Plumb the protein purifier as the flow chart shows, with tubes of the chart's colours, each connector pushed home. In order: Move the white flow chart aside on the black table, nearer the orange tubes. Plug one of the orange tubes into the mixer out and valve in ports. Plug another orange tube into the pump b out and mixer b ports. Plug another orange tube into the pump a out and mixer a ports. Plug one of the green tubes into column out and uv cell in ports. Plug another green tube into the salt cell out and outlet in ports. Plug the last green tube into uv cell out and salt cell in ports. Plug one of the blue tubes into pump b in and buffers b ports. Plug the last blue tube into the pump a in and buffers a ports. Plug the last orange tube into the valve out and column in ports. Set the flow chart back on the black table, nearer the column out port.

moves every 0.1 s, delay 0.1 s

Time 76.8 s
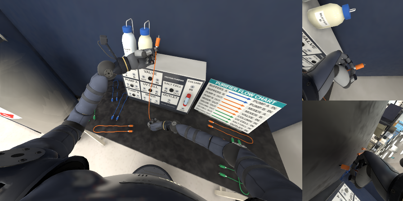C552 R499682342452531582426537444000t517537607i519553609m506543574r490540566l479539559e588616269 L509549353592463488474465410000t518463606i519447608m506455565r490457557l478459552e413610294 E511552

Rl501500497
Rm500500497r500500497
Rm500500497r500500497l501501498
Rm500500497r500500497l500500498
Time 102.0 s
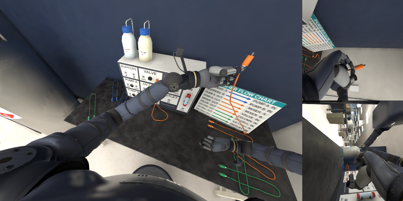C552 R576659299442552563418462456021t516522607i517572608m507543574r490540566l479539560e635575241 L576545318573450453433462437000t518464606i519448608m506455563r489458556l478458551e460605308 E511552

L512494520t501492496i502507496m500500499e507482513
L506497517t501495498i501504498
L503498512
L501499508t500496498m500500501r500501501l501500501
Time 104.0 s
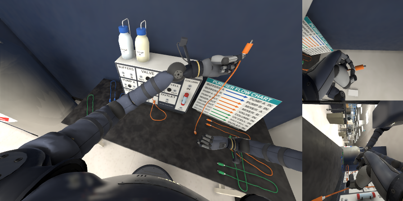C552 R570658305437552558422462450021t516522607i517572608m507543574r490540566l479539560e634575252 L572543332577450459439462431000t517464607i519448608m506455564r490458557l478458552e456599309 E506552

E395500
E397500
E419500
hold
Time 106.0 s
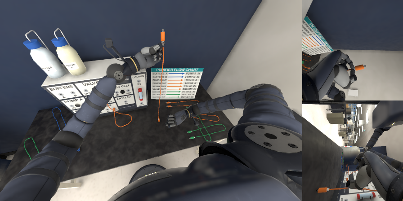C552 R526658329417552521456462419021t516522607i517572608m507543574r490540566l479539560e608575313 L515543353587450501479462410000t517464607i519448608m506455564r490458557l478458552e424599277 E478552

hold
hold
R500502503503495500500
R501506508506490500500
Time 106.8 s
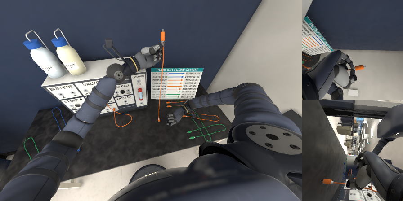C552 R527668337415552508479480404021t516522607i517572608m507543574r490540566l479539560e595581321 L515543353587450501479462410000t517464607i519448608m506455564r490458557l478458552e424599277 E478552

R501535523508496496500
R499527518502503497500
R493517512499505498500
R488508506498504499500
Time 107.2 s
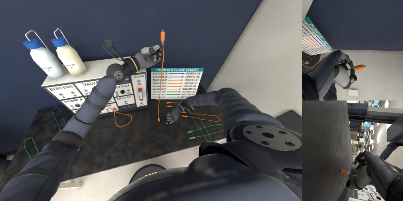C552 R526680345417555510479486403021t516522607i517572608m507543574r490540566l479539560e584591322 L515543353587450501479462410000t517464607i519448608m506455564r490458557l478458552e424599277 E478552

R491503503
hold
hold
hold
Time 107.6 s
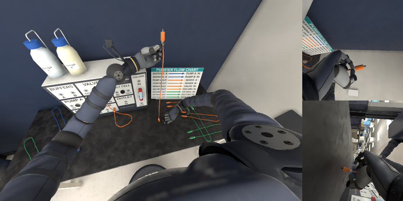C552 R524680346417555511477486404021t516522607i517572608m507543574r490540566l479539560e582592323 L515543353587450501479462410000t517464607i519448608m506455564r490458557l478458552e424599277 E478552

hold
hold
hold
R496500499500499500500t501503500i501497500
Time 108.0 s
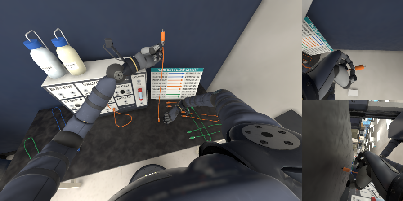C552 R524680346417555511477486404021t516522607i517572608m507543574r490540566l479539560e582592323 L515543353587450501479462410000t517464607i519448608m506455564r490458557l478458552e424599277 E478552

R491500498500498500500t501505500i501495500
R485501499500496499500e485501506
R482501499499494499500i500496500e479502507
R481502500
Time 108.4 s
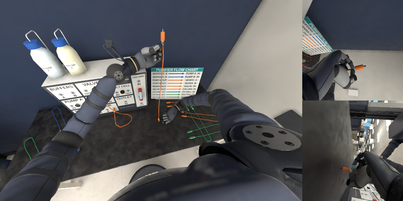C552 R518681346417556506483485403014t517526607i518567607m507543574r490540566l479539560e577593325 L515543353587450501479462410000t517464607i519448608m506455564r490458557l478458552e424599277 E478552

R484503501500498500500i499500500
R488502501t500500499i500498499r500500499l500500499
R492501500t500501500i500500501r500501500l500501500
Rt500501499i500497499l500500499
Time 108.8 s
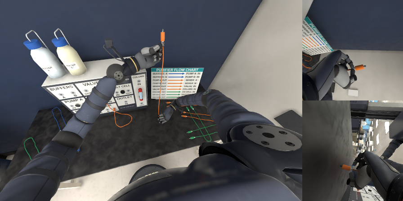C552 R513682346417556505485485402012t517527606i517566607m507543574r490540566l479539559e572594325 L515543353587450501479462410000t517464607i519448608m506455564r490458557l478458552e424599277 E478552

R499500500t500501500i500501500l500500501
hold
hold
Rr500499500
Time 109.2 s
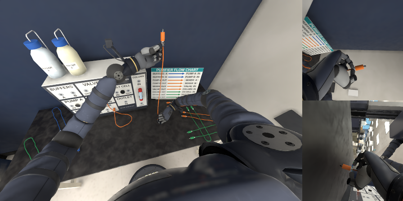C552 R513682346417556505484485402012t517528606i517566607m507543574r490541566l479539560e572594325 L515543353587450501479462410000t517464607i519448608m506455564r490458557l478458552e424599277 E478552

R500500500t500505500i500496500
R499500500
R497500500i500496500
Ri500495500
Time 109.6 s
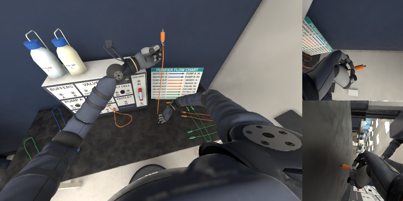C552 R512682346417556505484485402006t517532606i518563607m507543574r490540566l479539560e572595325 L515543353587450501479462410000t517464607i519448608m506455564r490458557l478458552e424599277 E478552

hold
Rt500501500i500495500
Rt500502500i500495500
Rt500503500i500495500
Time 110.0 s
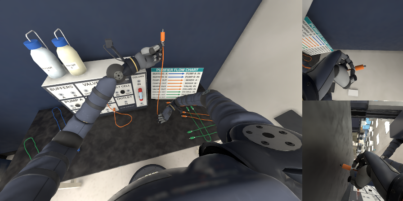C552 R512682346417556505484485402001t517534606i518557608m507543574r490540566l479539560e572595325 L515543353587450501479462410000t517464607i519448608m506455564r490458557l478458552e424599277 E478552

R500500500t500503500i500495500
Rt500503500i500495500
R500499500t500501500i500499500
R500495500t501502498i501497498r500500499l500500499
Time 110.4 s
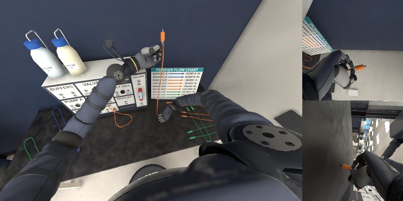C552 R512682346417556505484485402000t517536607i519553609m507543574r490540566l479539560e572594325 L515543353587450501479462410000t517464607i519448608m506455564r490458557l478458552e424599277 E478552

R500492500t501504498i501495497m500500498r500500497l500500497
R500494499t501505498m500500497
R500498499i501494497m500500497r500500497l501500497
Rt500506497m500500497r500500497l501501498
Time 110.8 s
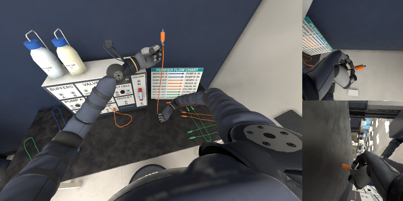C552 R512680346417556505484485402000t518536607i519552608m507543571r490540563l479539557e574592326 L515543353587450501479462410000t517464607i519448608m506455564r490458557l478458552e424599277 E478552

Rt501507496i502493496m500500497r500500497l501501498
Rt501508496m500500497r500500497l500501498
hold
Rt501509496i499492496m500500497r500501497l500500498
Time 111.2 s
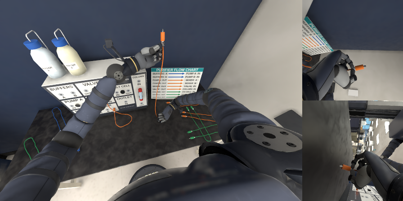C552 R512680346417556505484485402000t517537606i522552608m507543568r490540560l479540554e574592326 L515543353587450501479462410000t517464607i519448608m506455564r490458557l478458552e424599277 E478552

hold
Rm500500497l500501498
hold
Ri499492495m500501498r500501499l500501498
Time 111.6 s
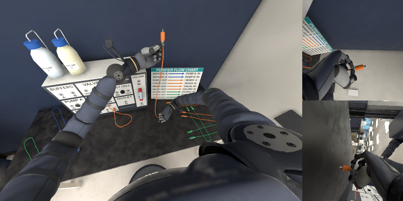C552 R512680346417556505484485402000t517537607i522551608m507543564r490541558l478541552e574592326 L515543353587450501479462410000t517464607i519448608m506455564r490458557l478458552e424599277 E478552

hold
Ri500493495m500501499
Rt502507496i501494496r499501499
Rt502505497i501496497
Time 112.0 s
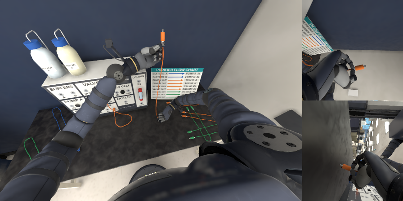C552 R512680346417556505484485402000t517537607i520551608m507545563r490542557l478542551e574592326 L515543353587450501479462410000t517464607i519448608m506455564r490458557l478458552e424599277 E478552

Rm500500501r500501500l500500501
E506500
Rt501505498m500500502r500500501 E528498
E561496
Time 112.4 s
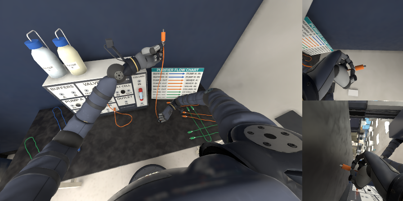C552 R515680345417556507481485403000t517537607i520552608m507545564r490542557l478542552e577592323 L518543353587450498476462411000t517464607i519448608m506455564r490458557l478458552e425599280 E479551

E592493
E610492
E609492
E588493
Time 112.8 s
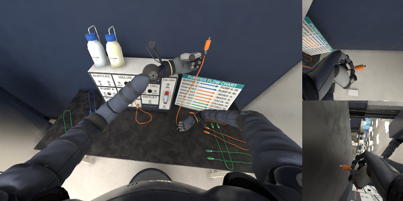C550 R561680330427556540444485419000t517537607i520552608m507545565r490542557l478542552e608593285 L566544335579450463442462428000t517464607i519448608m506455564r490458557l478458552e452600306 E503550

E554496
hold
hold
hold
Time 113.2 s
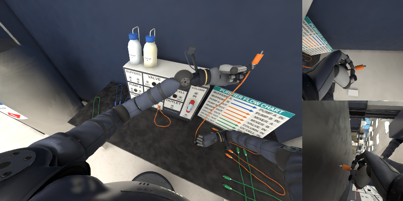C549 R578681317436556553430485430000t517537607i520552608m507545565r490542557l478542552e616593264 L585544321570450449430462440000t517464607i519448608m506455564r490458557l478458552e467600314 E514549

hold
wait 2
R500492500
R500483500
R500471500502499499500
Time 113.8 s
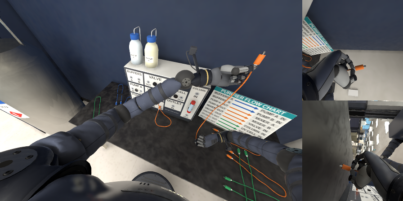C549 R578678317436556553429485431000t517537607i520552608m507545565r490542557l478542552e619590263 L585544321570450449430462440000t517464607i519448608m506455564r490458557l478458552e467600314 E514549

R499465500505498498500
R496474500516496494500l501499501
R493489500527493490500t502506497i500494497m500500499l501500500
R493498501533491489500t502507496i500494496r500501499e511492484
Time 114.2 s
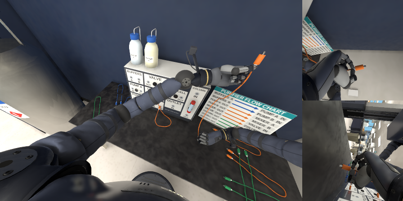C549 R577667317437550559432502427000t517537607i520552608m507545565r490542557l478541552e627580256 L585544321570450449430462440000t517464607i519448608m506455564r490458557l478458552e467600314 E514549

R496500501534491489500t501508496i500493496m500500498e509496483
R501501499534492489500l500500499e509499479
R505499498534493489500
R512497496534494489500t502505498i501496498
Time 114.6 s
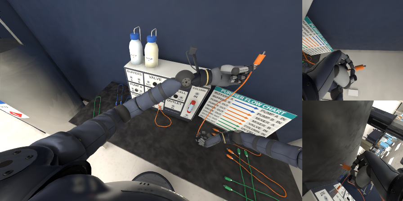C549 R576666317436527571445549432000t516537607i519551608m507545563r490543557l478542551e631579247 L585544321570450449430462440000t517464607i519448608m506455564r490458557l478458552e467600314 E514549

R520493495534495488500m500500501l500500501
R531488492533496487500r500500501
R540482490532497487500m500500502
R548477487529499487500
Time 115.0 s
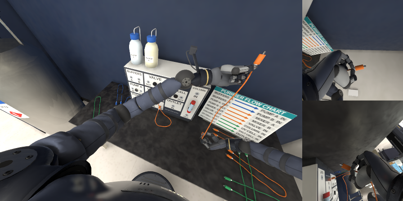C549 R587661315433503574462584462000t517536607i519552608m507545564r490543557l478542552e635579232 L585544321570450449430462440000t517464607i519448608m506455564r490458557l478458552e467600314 E514549

R553473486526500487500 L499501500
R555469487521501488500 L493505503499499502500
R550467491516502490500 L484512507497498506500
R528467502510502494500 L471520512495497510500
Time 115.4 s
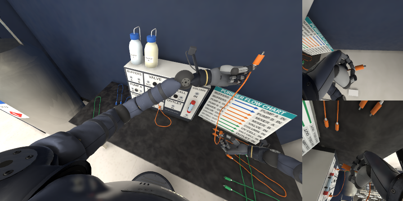C549 R609649310433489573478597495000t517536607i519552608m507545565r490543558l478542552e638571219 L583546322572451450431460440000t517464607i519448608m506455564r490458557l478458552e463601314 E514549

R501471514 L461527516494496513500
R471485523t501506497i501495497r500499500 L453531520493495515500t501495498m500501501r500500501l500501501
R450500528t501505497e499508517 L449532523492494516500t501494497i501505497m500501500e448500501
R441509528t501506497e497514524 L448534523491494516500t501493497i501506497m500500499r500499499l500500499e446497499
